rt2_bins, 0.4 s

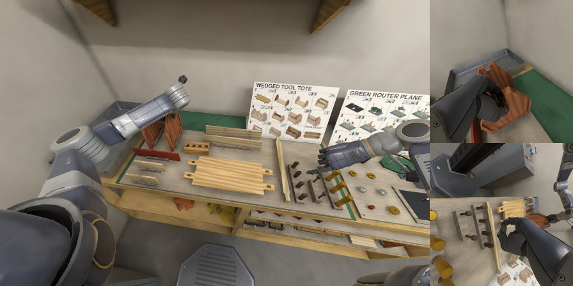R 477 -349 155, 48 11 -87, -47 87 -16, 0, tips 33 78 94, 29 110 121, 5 40 64, -10 37 59, -22 38 54. L 628 308 188, 41 0 -91, -11 -99 -5, 12, tips 15 -32 124, 21 -60 125, 4 -59 125, -13 -57 122, -28 -56 109. Base. Head 9 49. Camera 111 11 624, 65 10 -75, 15 -99 0

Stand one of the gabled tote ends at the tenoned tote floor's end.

0 128 128 128 128 128 128 255 128 128 128 128 128 128 128 128 128 128 128 128 128 128 128 128 128 134 128 128 128 255 128 125 127 128 130 127 128 130 127 129 130 127 128 128 128 128 128 128 128 128
